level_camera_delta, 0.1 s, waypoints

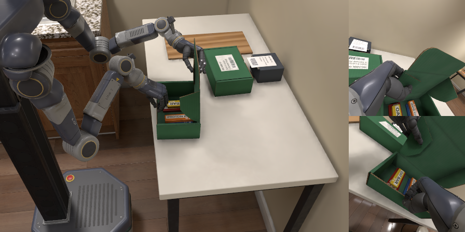R -66 906 967, 1 100 1, 100 -1 5, 0, tips 14 41 123, 17 52 124, 4 53 124, -12 52 122, -29 52 109. L 81 796 1047, 5 41 -91, -100 1 -5, 4, tips 16 -35 122, 20 -53 124, 5 -55 124, -12 -56 121, -28 -87 110. Base. Camera 973, 0 71 71, 100 0 0

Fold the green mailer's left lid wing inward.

R499510499499501502500t505531483i502485493m501494497r501495498l502498499 L500510500501498501496t500477490i500518491m500509496r500503499l500501500 B500500500
